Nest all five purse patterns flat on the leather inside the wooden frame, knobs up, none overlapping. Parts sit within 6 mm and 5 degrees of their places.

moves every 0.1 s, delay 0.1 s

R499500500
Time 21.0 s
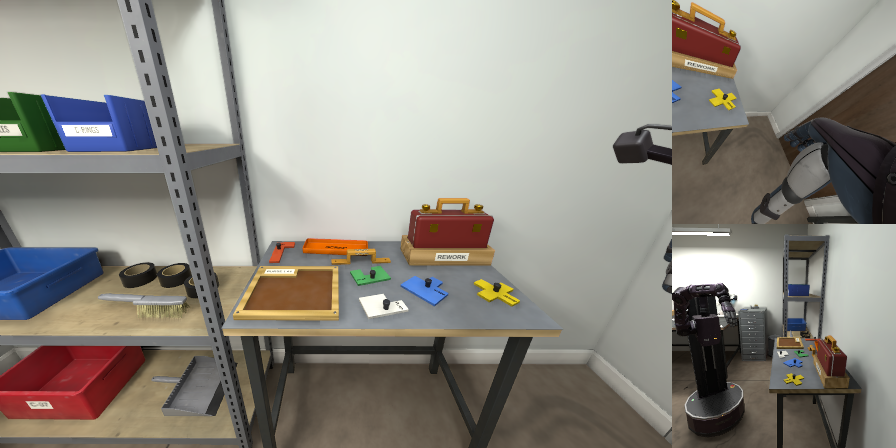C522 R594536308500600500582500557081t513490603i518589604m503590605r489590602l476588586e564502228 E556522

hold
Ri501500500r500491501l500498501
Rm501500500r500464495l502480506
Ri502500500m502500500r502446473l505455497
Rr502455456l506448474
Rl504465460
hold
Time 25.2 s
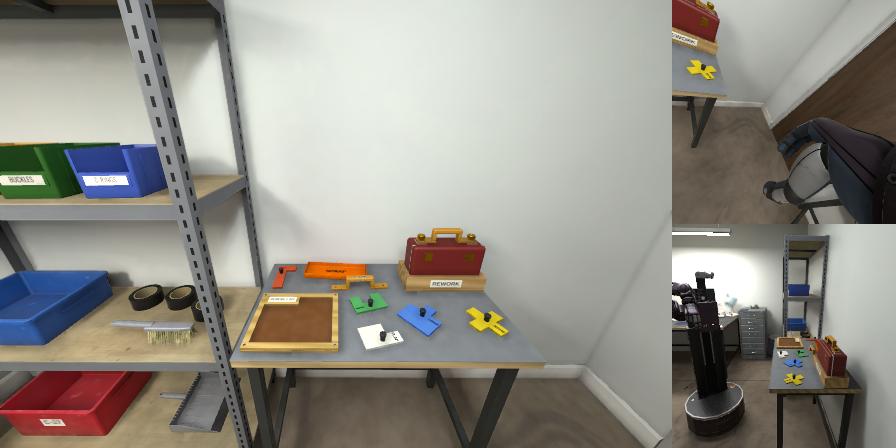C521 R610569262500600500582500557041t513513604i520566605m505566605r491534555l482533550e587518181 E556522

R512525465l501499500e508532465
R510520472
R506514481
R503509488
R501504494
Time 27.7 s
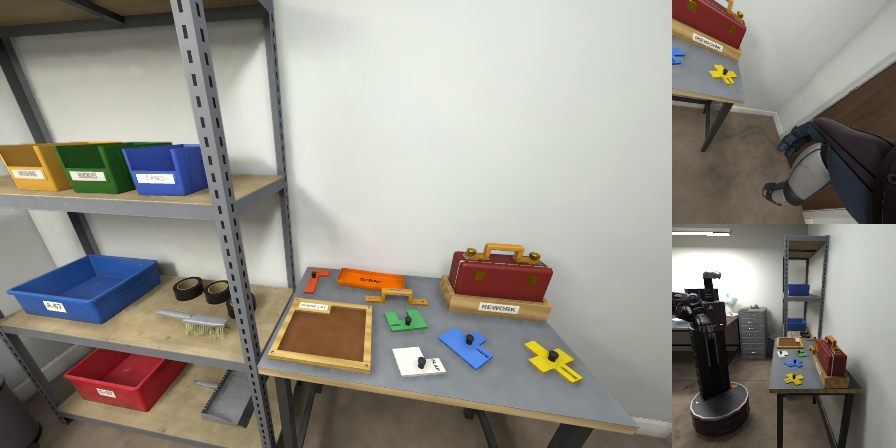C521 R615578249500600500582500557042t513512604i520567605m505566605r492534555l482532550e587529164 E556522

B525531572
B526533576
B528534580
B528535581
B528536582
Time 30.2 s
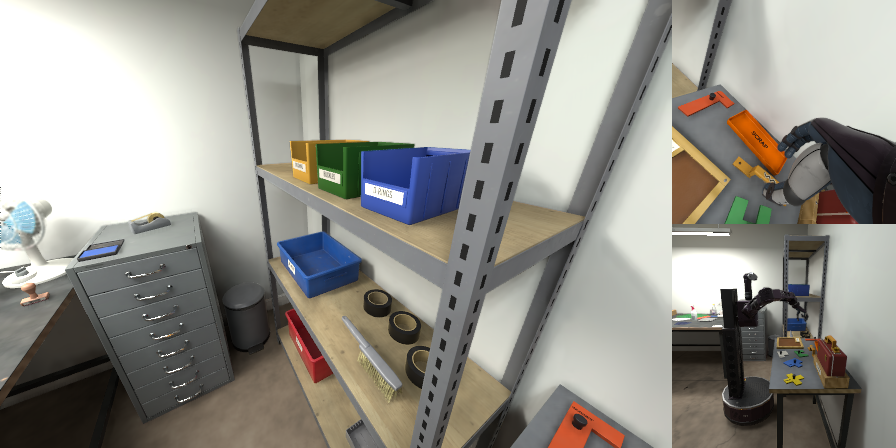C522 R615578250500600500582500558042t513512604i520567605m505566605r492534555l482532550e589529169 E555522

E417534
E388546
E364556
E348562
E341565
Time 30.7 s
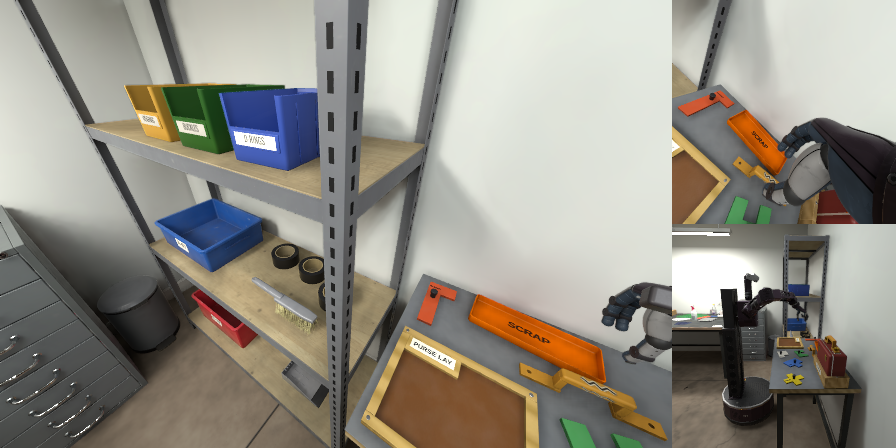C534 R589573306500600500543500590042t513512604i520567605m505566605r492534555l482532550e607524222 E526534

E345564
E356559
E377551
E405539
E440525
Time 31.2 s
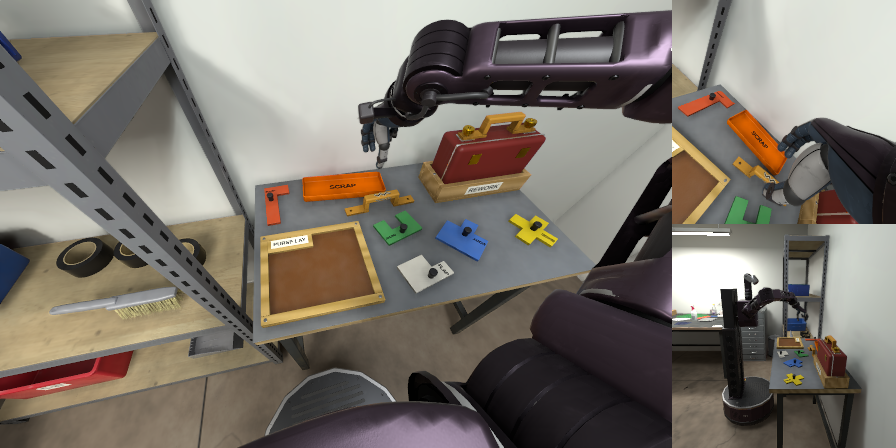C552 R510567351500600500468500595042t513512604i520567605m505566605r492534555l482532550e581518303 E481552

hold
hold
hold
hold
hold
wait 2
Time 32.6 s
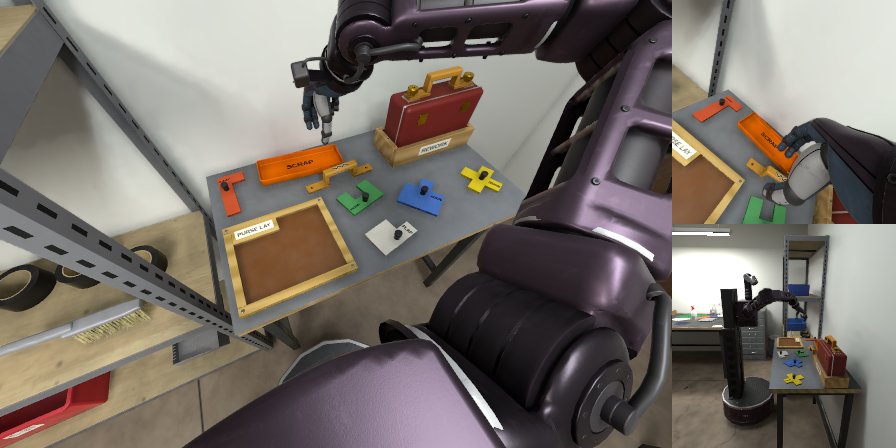C556 R489567348493599490454506589042t513512604i520567605m505566605r492534555l482532550e570518316 E473556

R482498478479504516500e504505500
R480494476477505518500e504506500
R478489476474507521500e505507500
R477483477471509522500e505507500
R475476480468512525500e505508501
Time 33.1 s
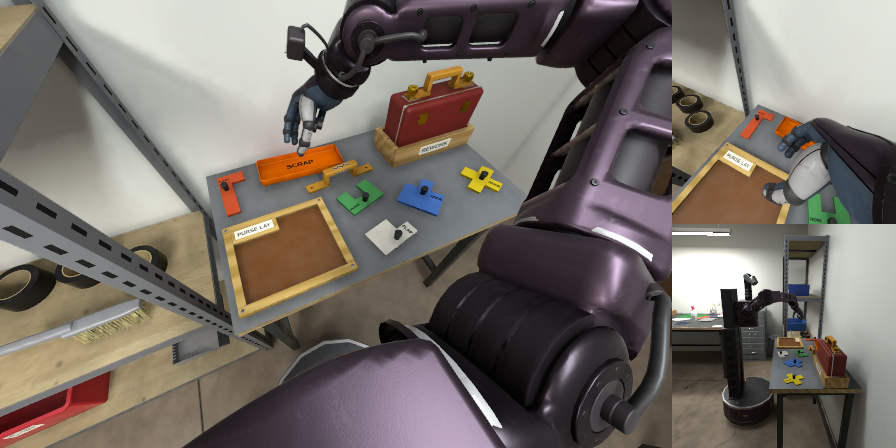C556 R478564335460579454457528586042t513512604i520567605m505566605r492534555l482532550e571521316 E473556

R476470485466514526500e505509501
R478464492464516527500e506509500
R481459501462518527500e506510500
R485456512460520528500e506510500
R490456523457523528500e506510500
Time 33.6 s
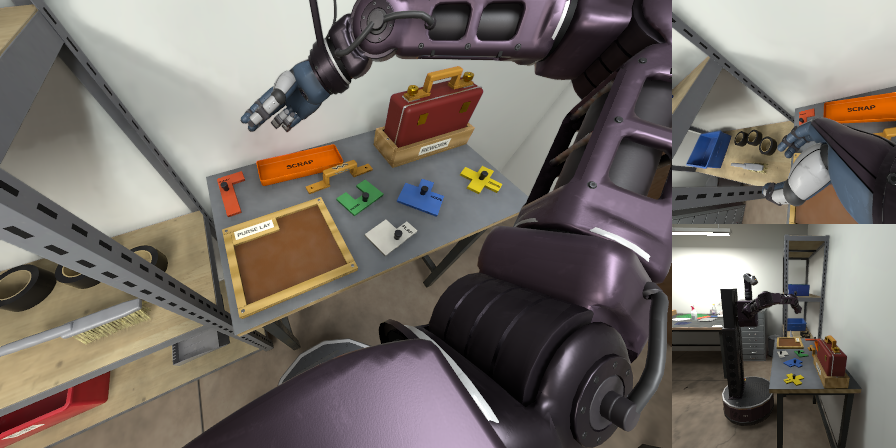C556 R466545331422517440459559570042t513512604i520567605m505566605r492534555l482532550e574525316 E473556

R497459533456525527500e507510499
R505464543454527526500e507511499
R513473551453529525500e508510498
R520484557451530524500e507511499
R527498559450530521500
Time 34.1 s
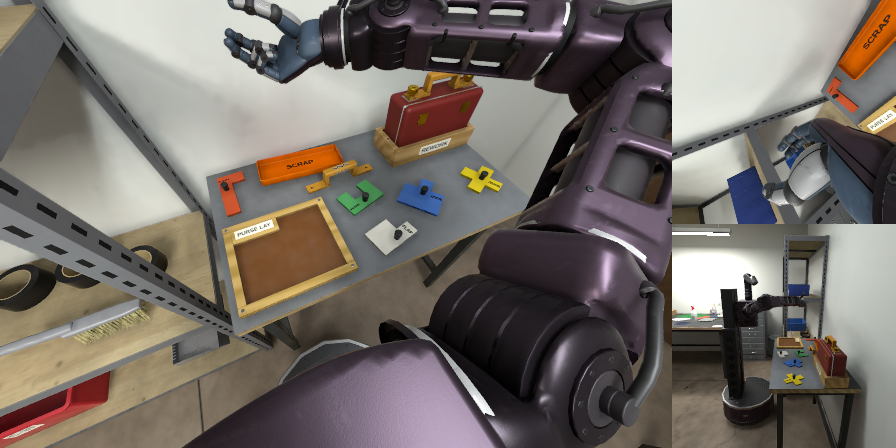C556 R467526350413453488452579537042t513512604i520567605m505566605r492534555l482532550e576528316 E473556

R532512557449529519500
R536525552448529518500e507511498
R538537544447529516500e507512498
R538547533447527513500e506511498
R536553520448525512500e506508497
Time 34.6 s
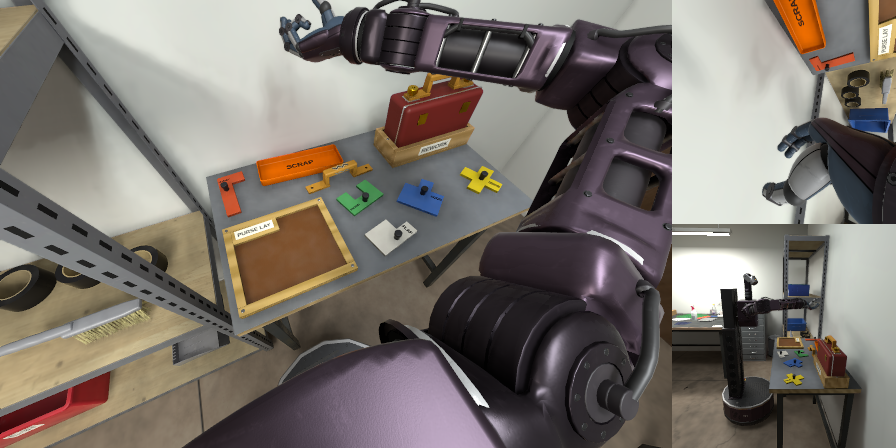C556 R484534381446457573434575495042t513512604i520567605m505566605r492534555l482532550e579533315 E473556

R532556506449523510500e506507497
R529557494449521509500e506508497
R524553483450518507500
R520550475451516506500
R516544469454514505500
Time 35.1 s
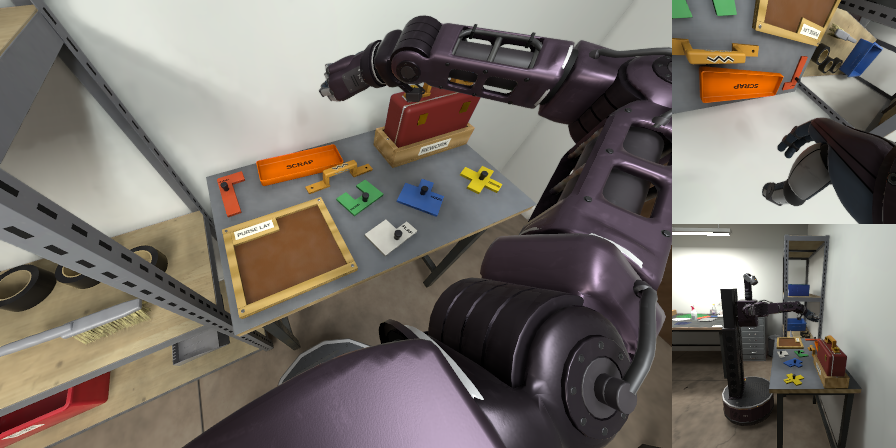C556 R502564384483531593416544470042t513512604i520567605m505566605r492534555l482532550e582537314 E473556

R514539466457512503500
R512533467460509502500
R511528469463507501500
R511526472466506500500
R512524477470505499500
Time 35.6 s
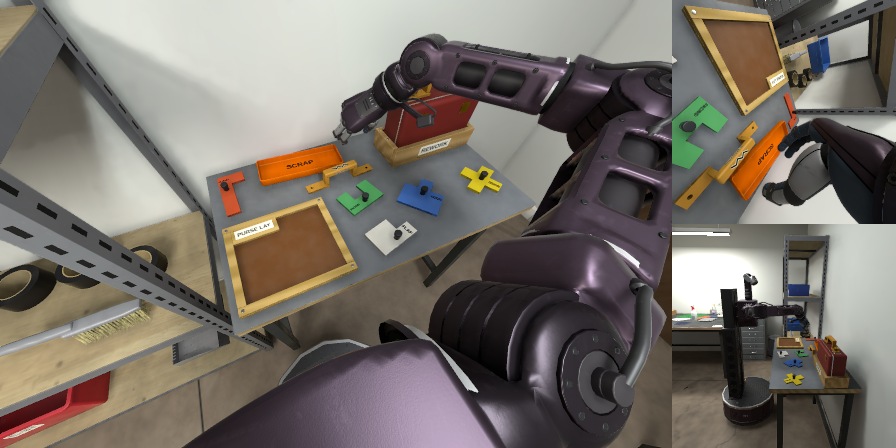C556 R510586366495589546407513465042t513512604i520567605m505566605r492534555l482532550e583541314 E473556

R512522483473504499500e496502504
R512521487477503498500e494499505
R511518492482502498500
R509514494486502498500
R507510496490502499500
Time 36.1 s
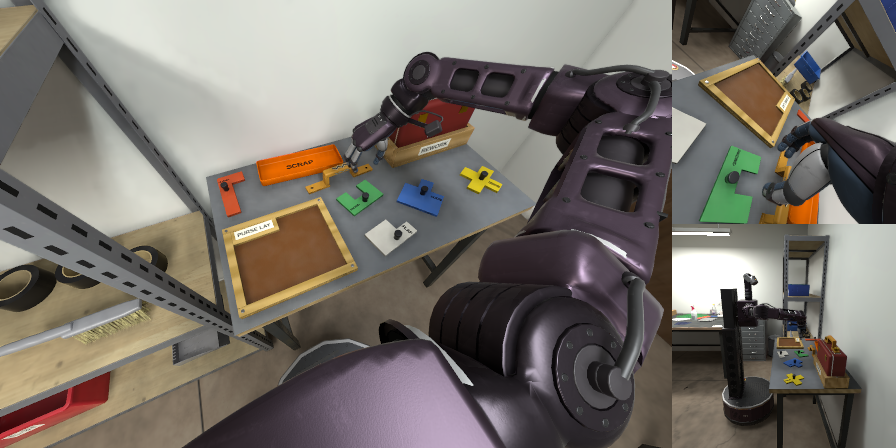C556 R517597358499600507405501468042t513512604i520567605m505566605r492534555l482532550e581542316 E473556

R504506497494501499500
hold
R500500499
hold
hold
R499500499500498500500
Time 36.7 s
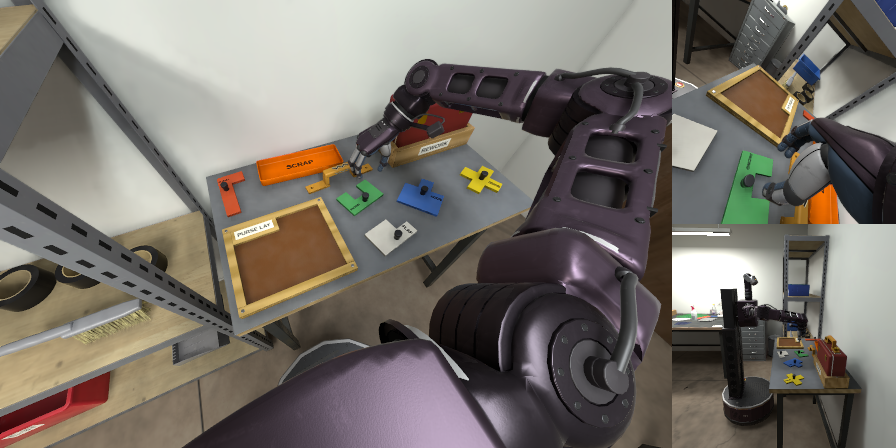C556 R518599357500600500405500469042t513512604i520567605m505566605r492534555l482532550e580542316 E473556

R499500499500496500500
R499501499500493500500
R500502500501489500500
R500503499501486500500
R499505499500483500500
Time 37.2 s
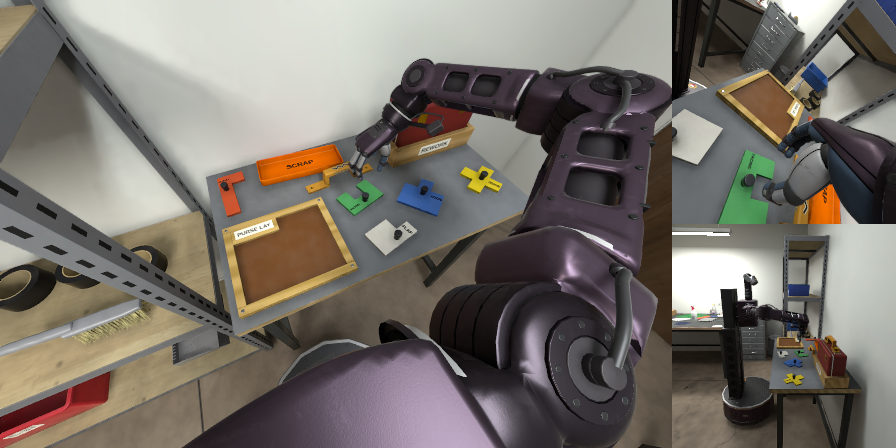C556 R518600357500600500409500458042t513512604i520567605m505566605r492534555l482532550e578542318 E473556

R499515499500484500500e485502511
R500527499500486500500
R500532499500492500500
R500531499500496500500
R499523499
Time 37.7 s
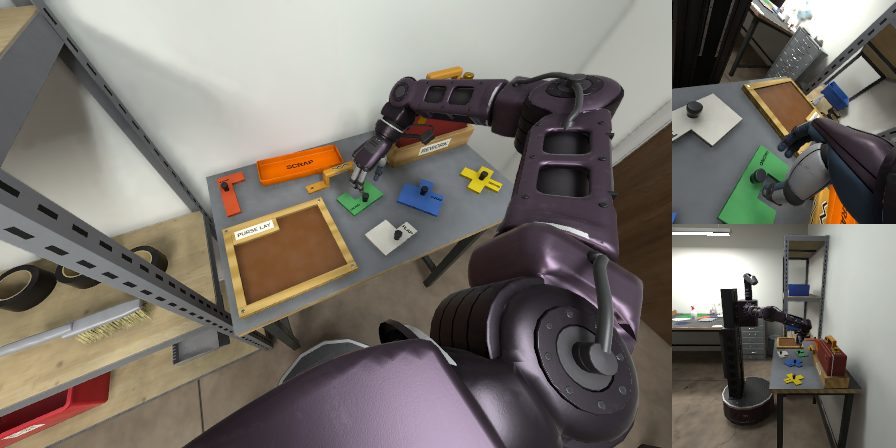C556 R518612356500600500421499439042t513512604i520567605m505566605r492534555l482532550e571547323 E473556

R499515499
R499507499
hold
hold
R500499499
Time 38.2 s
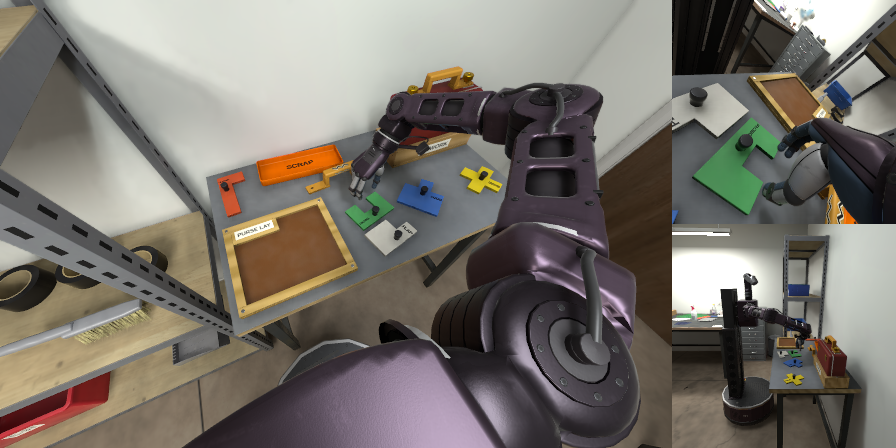C556 R518617356500600500421500439042t513512604i520567605m505566605r492534555l482532550e570548324 E473556

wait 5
R502499494
R505499487
R510499477
R512499472e523496483
R511499475
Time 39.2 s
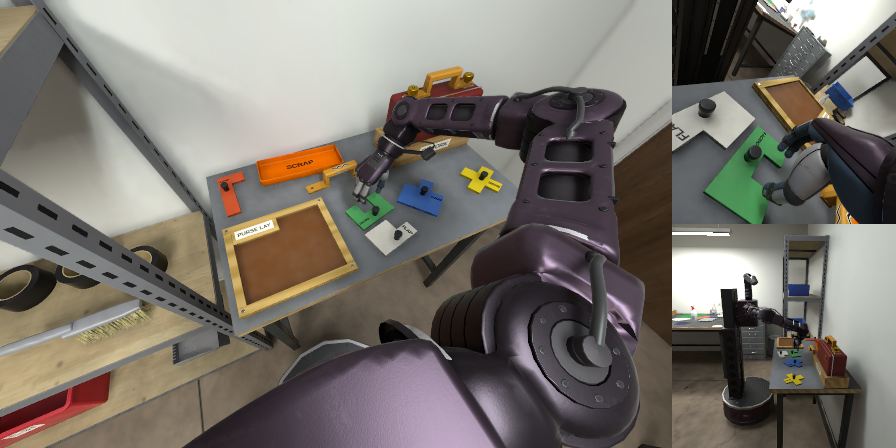C556 R521617351500600500421500439042t513512604i520567605m505566605r492534555l482532550e575548321 E473556

R507499483
R503499491
R501499497500499499500
hold
R499500499
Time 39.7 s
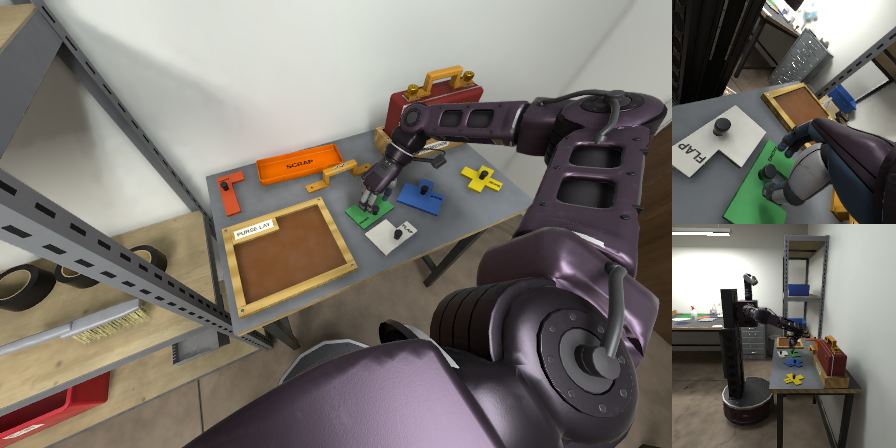C556 R524616345500600500421500438042t513512604i520567605m505566605r492534555l482532550e581547316 E473556

R499500499
hold
R499500500t500506500i500494500m500494500
R499504499t500512500i500488500m500488500
R499509499t500512500i500488500m500488500
R499514499t500511500i500488500m500488500e499509502
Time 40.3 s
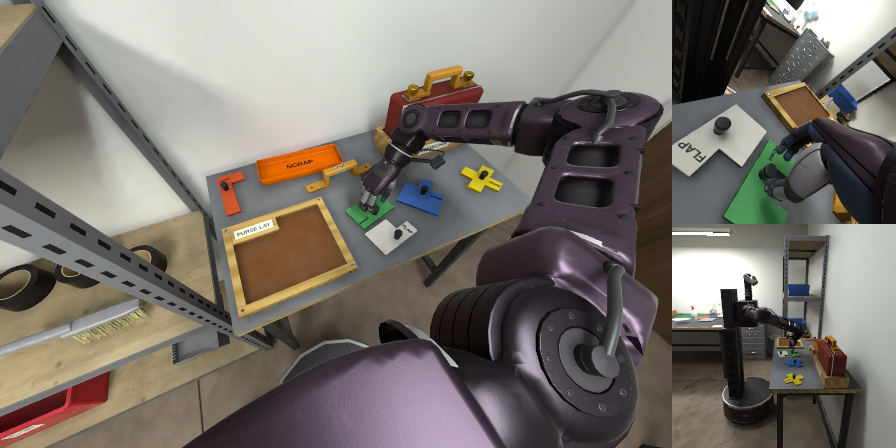C556 R524618345500600500422500438023t513521604i520557606m505556605r492534555l482532550e580547317 E473556

R499517499t500509500i500494500m500495500
R499515499t500503500i500495500m500495500
R499510500t500502499i500498499m500499499
R499505499t501507497i499495498m500496498r500500498l500500498
Rt501512495i499494497m500495497
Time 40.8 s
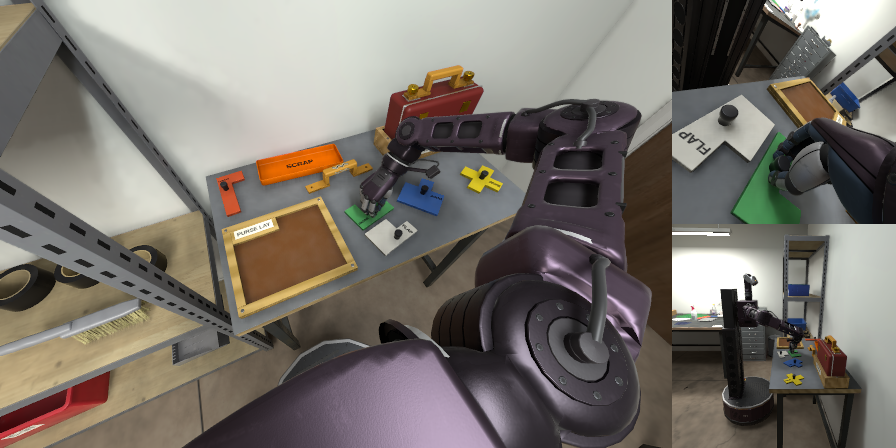C556 R524624345500600500422500438011t513527604i520550605m505550605r492534555l482532550e579550318 E473556

Rr500500498l501500498
Rt501512496i499493498m500495498r500500498l501500498
Rt501511497r500500498
Rr500500498l500500498
Rr500500498l500500498
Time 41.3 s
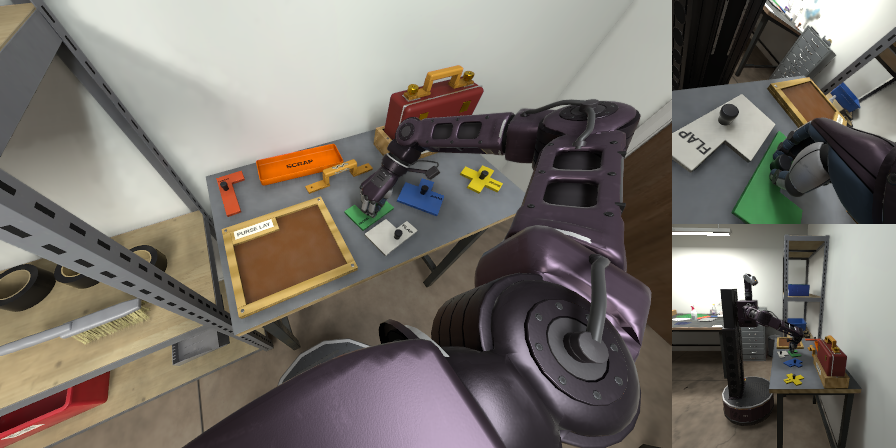C556 R524624345500600500422500438008t513528603i520550605m505549604r492534552l483533547e579550318 E473556

hold
Rr500500498l500500498
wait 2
R500495500m499495498r500501498l500501499
R499488499
R498476498
R495467495500501500500
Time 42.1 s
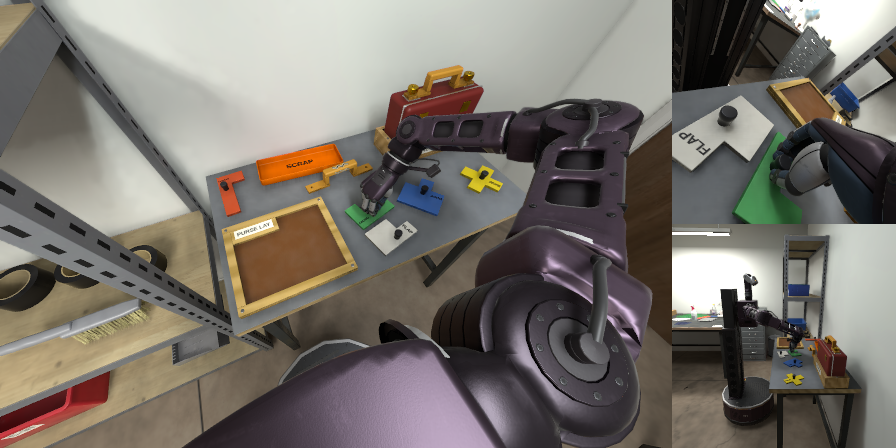C556 R524622345500600500421500438008t513529604i520550605m505548604r492534548l482533544e580550317 E473556

R484465486500503500500
R472470475500504500500t501512496i498491497m500495498r500501499l500501499
R463480468500505500500e499490500
R459491465500506500500
R457497463499507501500
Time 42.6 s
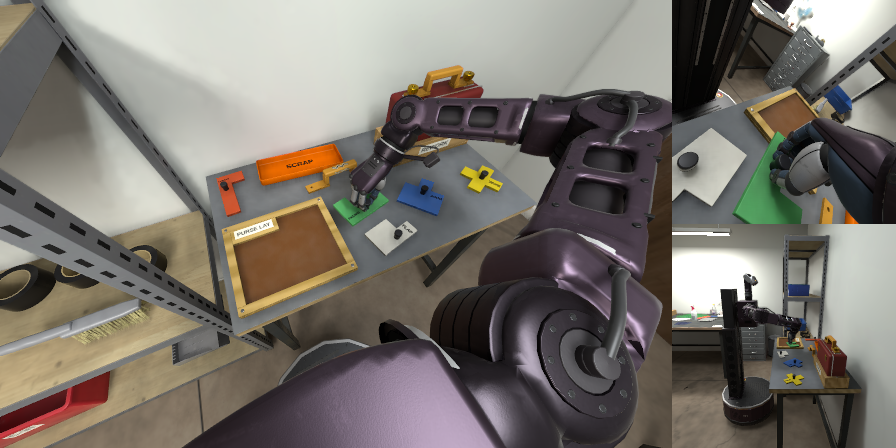C556 R512607335501600501418501443007t513529604i520550605m504547604r492535547l482534543e581545316 E473556

R457500462499507501500
R457500462500506501500
R456500461500506500500e472489518
R456500462500506500500e465486520
R457501463500506501500e462489520
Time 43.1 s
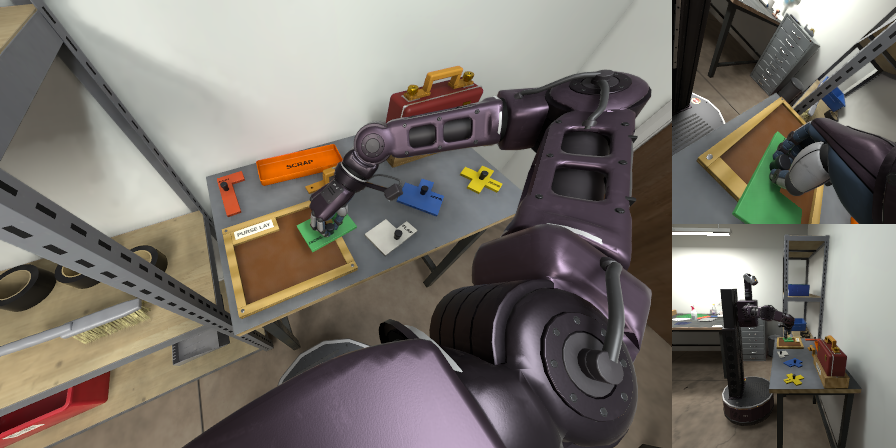C556 R493607318501600500413501451007t513529604i520550605m504547604r492535547l482535543e573542321 E473556

R458505464500506502500e459497519
R461509466500506502500e459503518
R470516473500505504500e466512513
R480521481501503505500
R490520490501501504500
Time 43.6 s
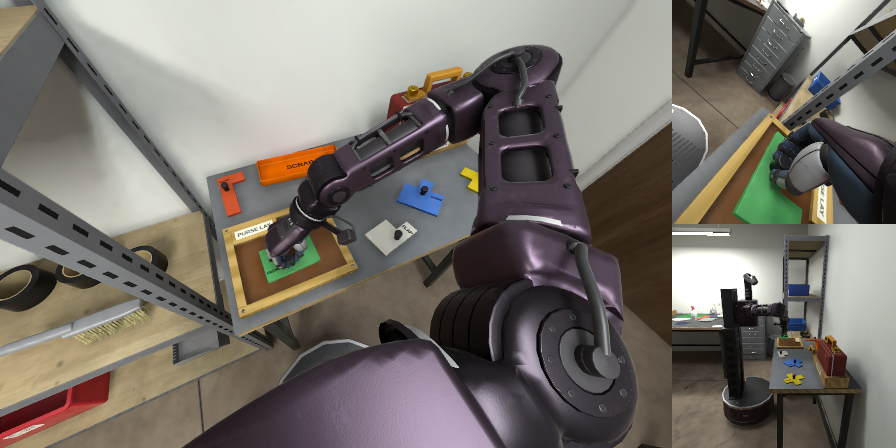C556 R474611302498600501408499460007t513529604i520550605m504547604r492535547l482535543e554541330 E473556

R496515496501501503500
R499508499t501509497m501497499r499501500l500501500
Rt501507498i498492498m501498500
hold
Rm500498499
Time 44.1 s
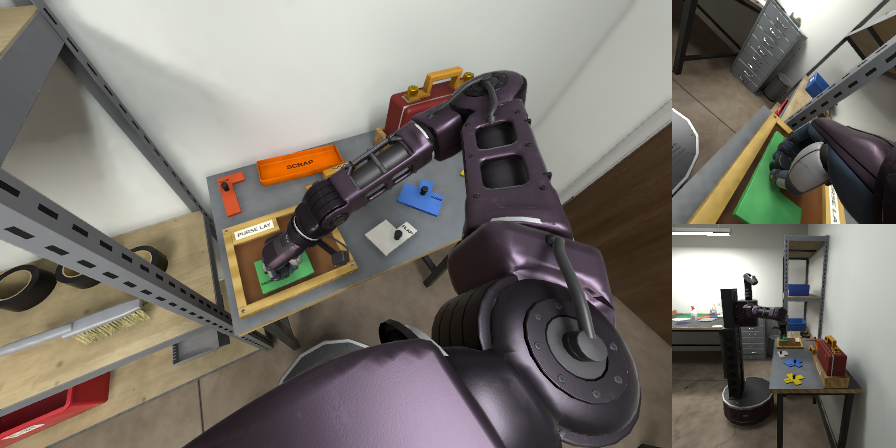C556 R472617299494600502408495462008t513528604i520550605m505547605r491536547l481535543e552548331 E473556

hold
hold
hold
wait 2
R499501499499499500500
R499503499498498501500
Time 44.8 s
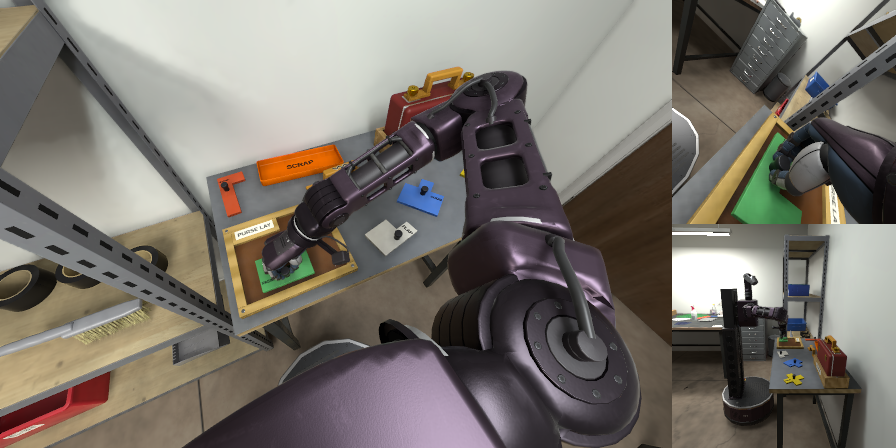C556 R472617299494600502408495462008t513528604i520549606m505547604r491536547l481536543e552548331 E473556

R499505500497498501500t501510497i499493497m500497498
R500505500498499501500
R500505500
R500505499
R499505499
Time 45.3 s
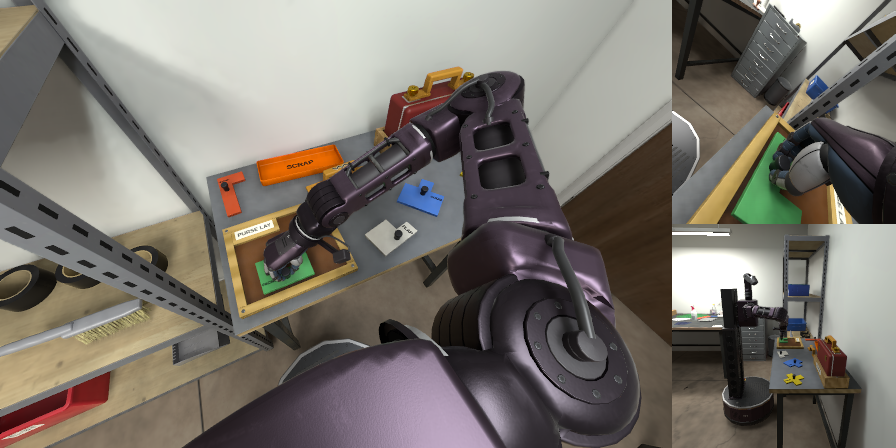C556 R472620300493600498409493460008t513528604i520549605m505547604r491536547l481536543e551549331 E473556

R499504498
R500503497
R501502496
R501502497
hold
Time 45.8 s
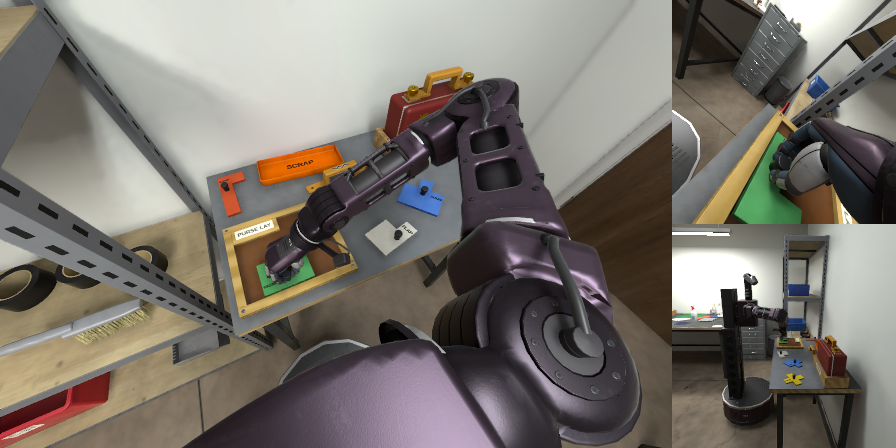C556 R472622299493600499409493460008t513528604i520549605m505547604r491536547l481536543e551551331 E473556

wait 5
R500501499
hold
R499500499
Rt501511496i498491497m499495498
hold
hold
Rt501511497
hold
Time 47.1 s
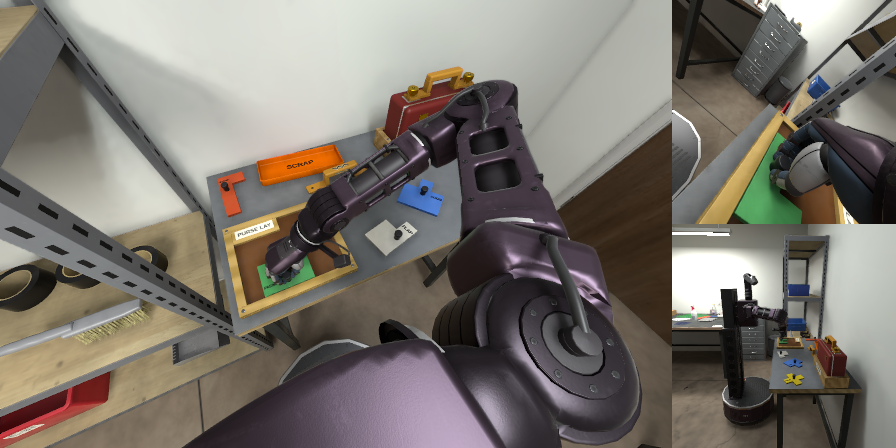C556 R472622299493600499409493460008t513528604i519550605m504547604r491536547l481536543e551551331 E473556

hold
Rt500505499i500496499m500498500
R500499500t500499500i500501500m500501500
Rt500497500i500502500m500502500
R500498499t500496500i500504500m500504500
R499495499t500488500i500513500m500514500r500499502l500499502
R499491499500500499500t500486500i500515499m500517500r500498503
R501482500500500497500t500490500m500514500r500498506l501498504
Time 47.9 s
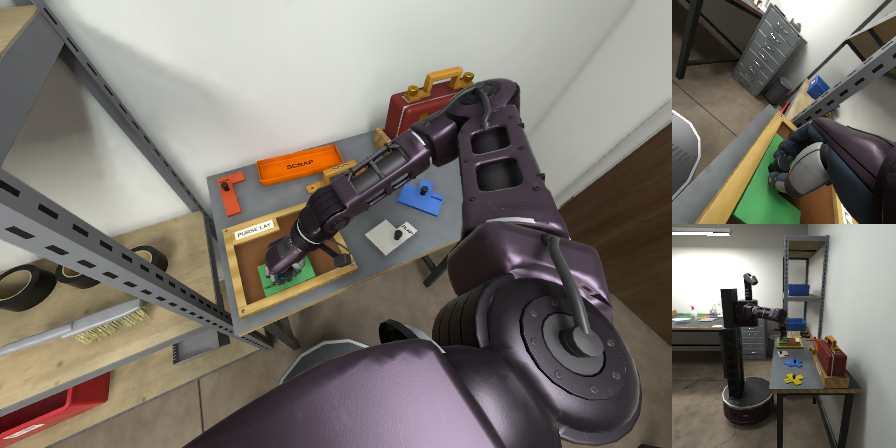C556 R472620299493600499409493460024t513520604i520558606m505556605r491536548l481535543e552550331 E473556

R504472501501500496500t500495500i500506500m501507501r500500504l501498503
R516470506501500495500r500500503l501499504
R531476512501501496500r500500502l500499503e540483485
R544484518500502497500i500499500l500500503e557500476
R550492520500502499500r500500502e562509469
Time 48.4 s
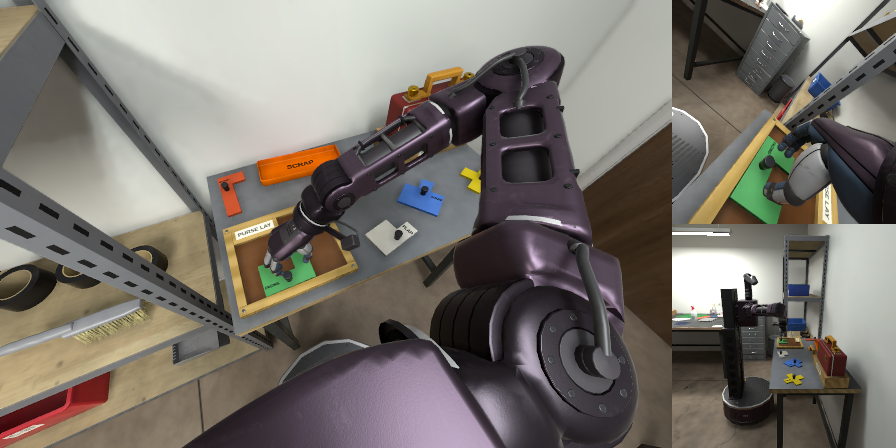C556 R479610302499600500408499460041t512513604i520567606m505566606r491534553l482533548e559540329 E473556

R550497520500502499500
R550500520500502499500r500500501
R550501521500502499500
R550501521500502500500
R551501522500502499500
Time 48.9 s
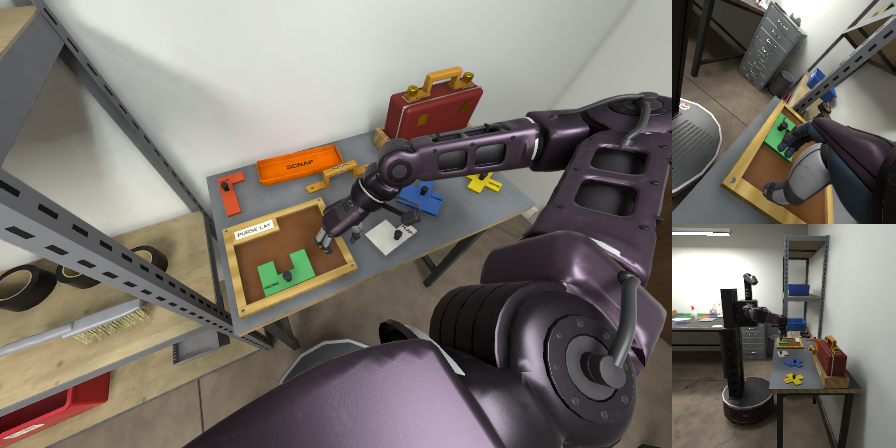C556 R506607313499600499407499464041t513513604i520566605m505566606r491534555l482533550e591549307 E473556

R552501522500502499500
R550503521500503499500
R549507521
R541513518500502498500
R530519513
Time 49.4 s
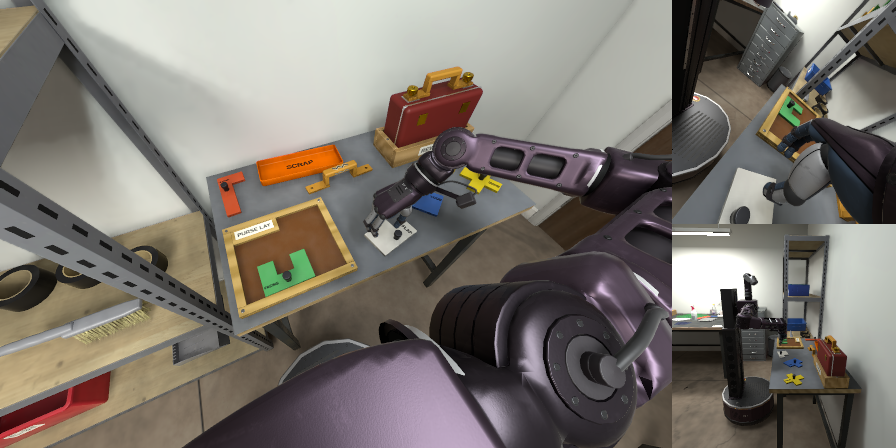C556 R530609323498600499405498468041t513513604i520566605m505566606r491534555l482533550e601555291 E473556

R517521508
R507517503
R501510501
hold
hold
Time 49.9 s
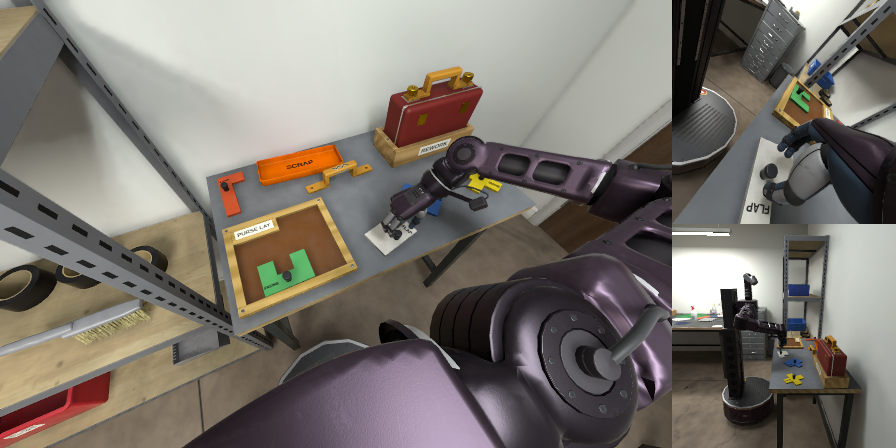C556 R536617326500600499405500468041t513513604i520566605m505566606r491534555l482533550e601555291 E473556

R499500499501501500500
hold
R499500500500500500500
hold
hold
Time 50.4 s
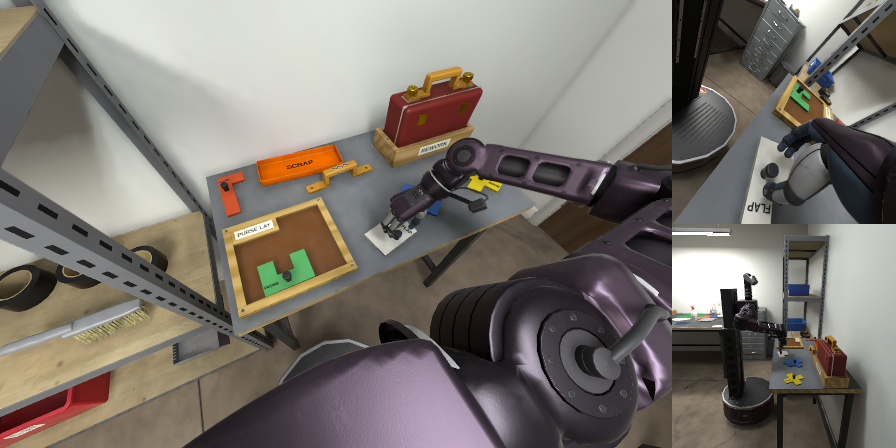C556 R536617326500600500405500469041t513513604i520566605m505566606r491534555l482533550e601555291 E473556

hold
hold
R499499500
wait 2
R499500500t500501500i500499500m500498500
R498503500t500512500i500488500m500487500
R497508500
R497513500t500511500i500487500m500487500
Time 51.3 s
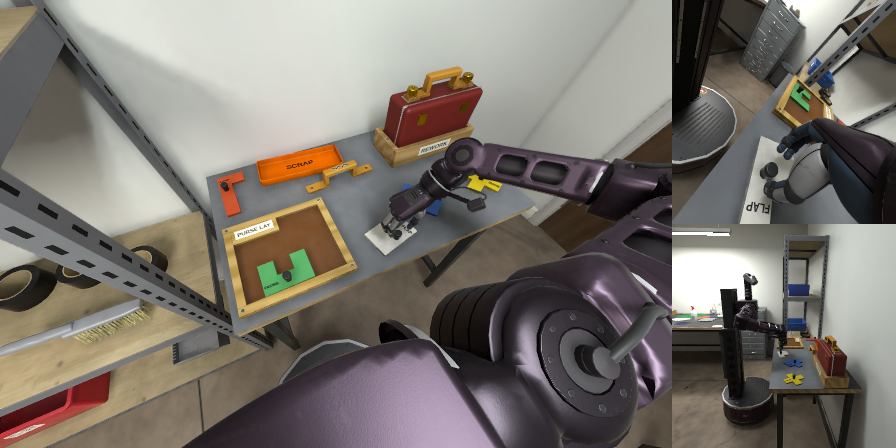C556 R536618327500600500405500469030t513517604i520561606m506560606r491534555l482533550e601555291 E473556

R498516500t500510500i500494500
R498514500t500503500i500494500m500495500
R499509500t500499499i500498499m500498499
R499504500501500500500t501504498i499495498m500496498r500500499l501500499
Rt502510497i499495498m499495497r500500498l501500498
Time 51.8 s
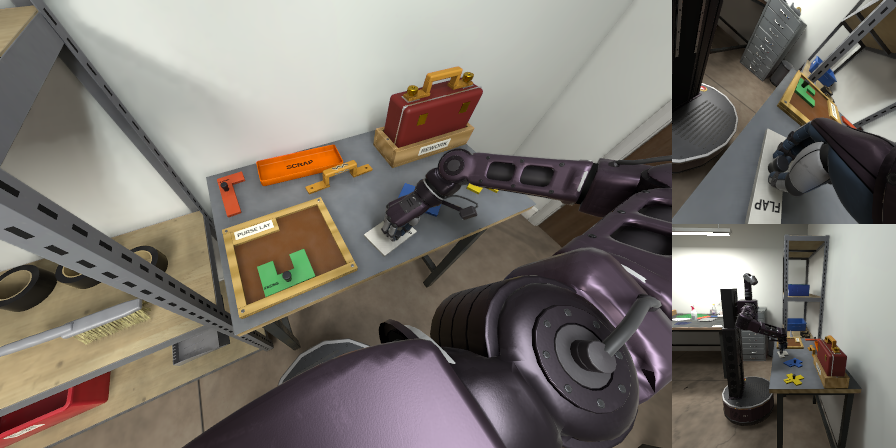C556 R536624327500600500405500469012t512525604i520550605m506549605r491534555l482533550e599554294 E473556

Rt501508498i499497499m499497498
Rt501505499m500499499r500500498l501500498
Rt500505498i499496498m500499499r500500498l501500498
Rr500500498
Rt500507498i499494498m500496499r500500498l500500498
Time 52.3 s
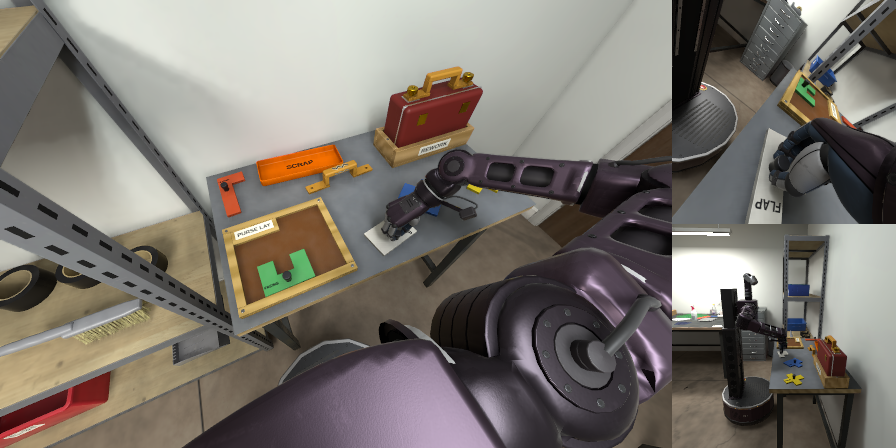C556 R535624327500600500405500469009t513527603i520550605m505548604r491534552l483533547e599554294 E473556

Rr500500498l500500498
Rt501508498r500500498
Rr500500498l500500498
Rt501509498r500501498
Ri499494499r500501498l500501499
Rl500501499
R499497499t501510497i499493498r500501499
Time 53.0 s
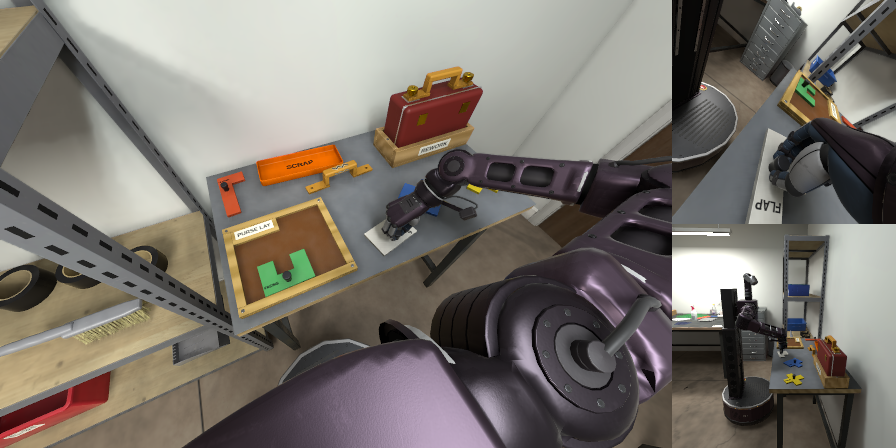C556 R535624327500600500405500469008t512527604i519550605m505547604r492535548l482534544e599554294 E473556

R500491499m500496499r500501499l500501499
R498480499500499500500
R495467499500497500500m500496498
R486463498500489500500t501511497
R475469496500478499500t501511496
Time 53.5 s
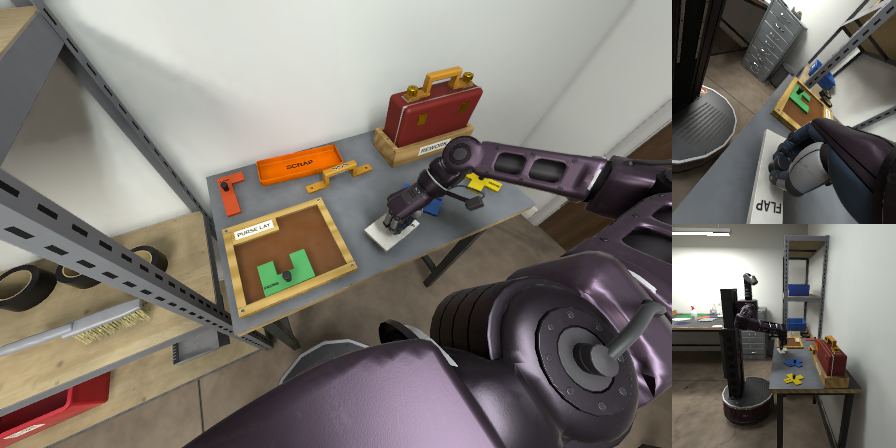C556 R533613326500600500407500463008t512527604i520549605m505547604r492536547l482535543e600554293 E473556

R465480495500470499500
R461491495499467500500
R461497494499466500500
R461500493500465500500
R462500493500466500500
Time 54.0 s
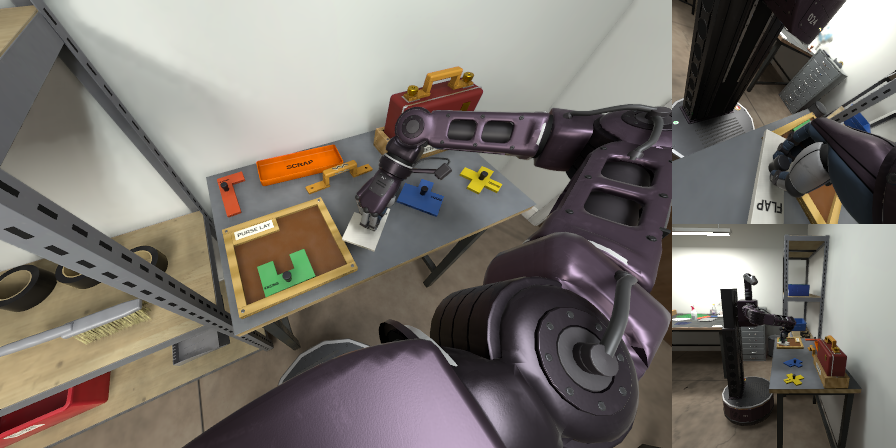C556 R518607324500600500436500423008t512528603i520550605m505547604r492536547l482535543e588548310 E473556

R461500493500466501500
R462501493499466501500e444490533
R462503494499467501500e438484529
R467509495498471501500e442487522
R474518496496477503500e454503515
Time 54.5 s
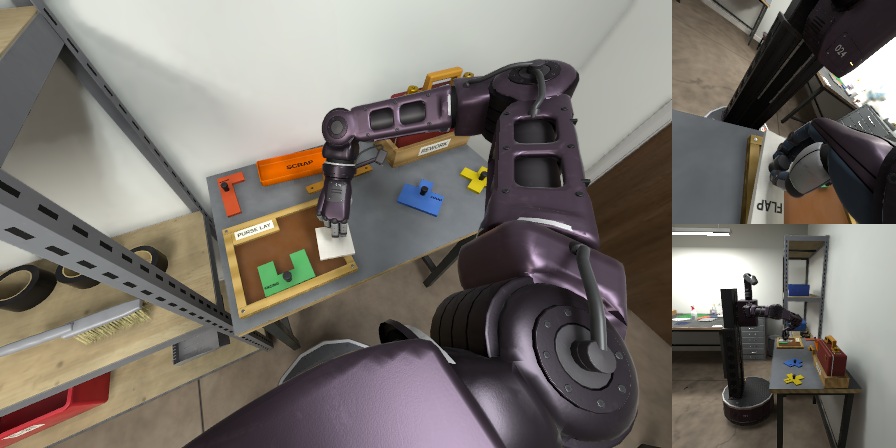C556 R498609321500600498494498400008t512528603i520550605m505547604r492536547l482535543e555542330 E473556

R484522497494485503500e470513509
R493519498495493502500
R498512499497499501500
R500505499
hold
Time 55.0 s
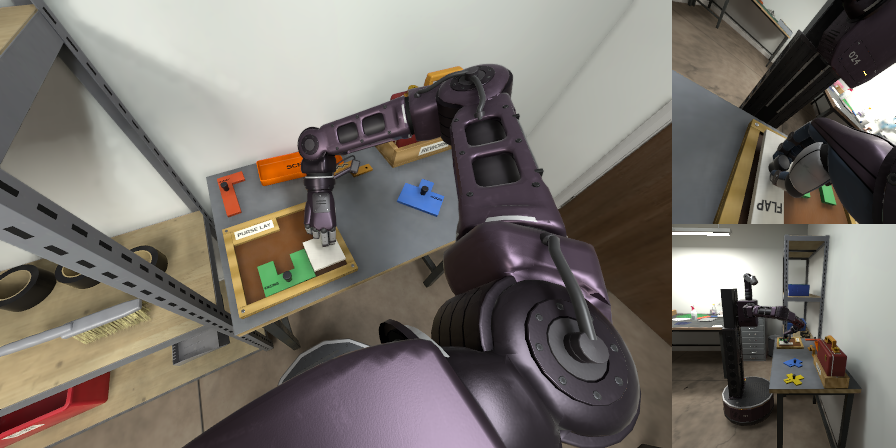C556 R493617320497600490508491401008t512528603i520550605m505547604r492536547l482535543e547547332 E473556

hold
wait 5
R500500499500499500500i499492497
R500503498500499499500
R500505497501499498500
R499505497
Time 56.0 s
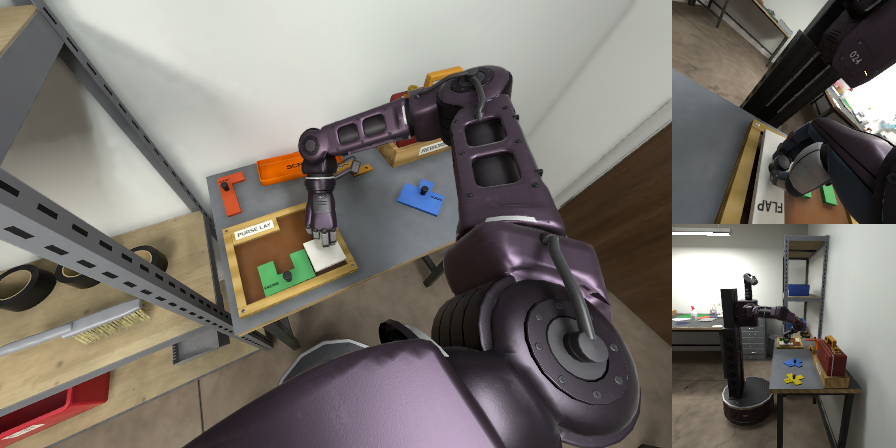C556 R494617320498600491508491401008t512528603i520549605m505547604r492536547l482535543e547547332 E473556

R499504498500500499500
R500504499
R500504499
R500504499
R500504497
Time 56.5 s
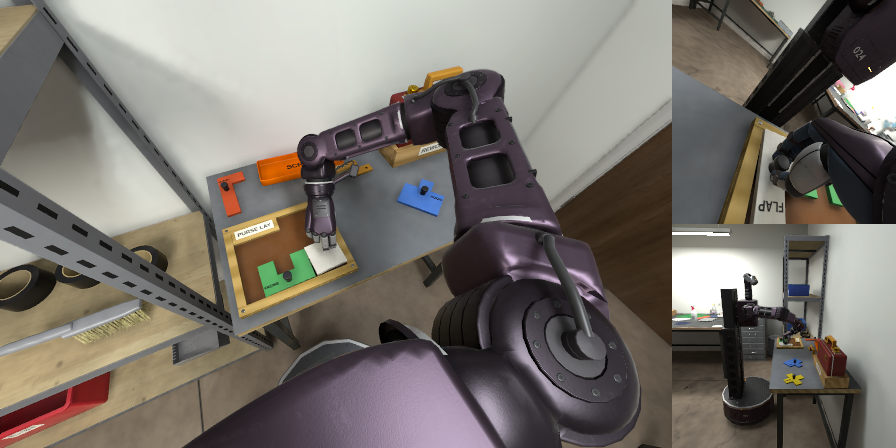C556 R494620319499600491508491401007t512528603i520549605m505546604r492536547l482535543e545549333 E473556

R501504497
R500499500
hold
R499498500
hold
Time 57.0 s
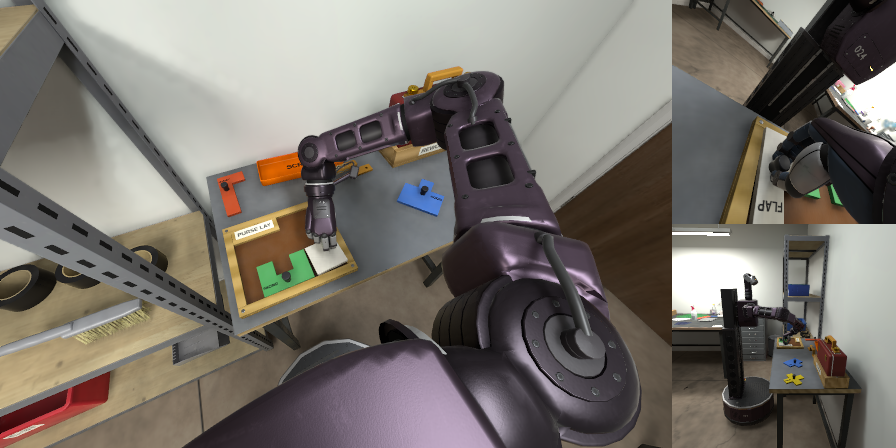C556 R494620319499600491508491401007t511528603i520549605m505546604r492536547l482535543e546549333 E473556

hold
hold
R499496499
R500493499
R500492499t503511497i498492497m500498499
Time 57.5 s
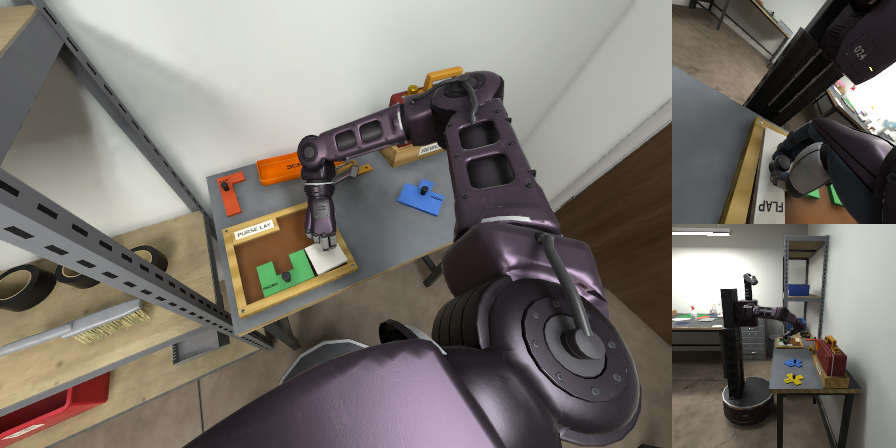C556 R494619319499600491508491401007t511528603i520549605m505546604r492536547l482535543e546548333 E473556

R500492499
hold
hold
hold
hold
hold
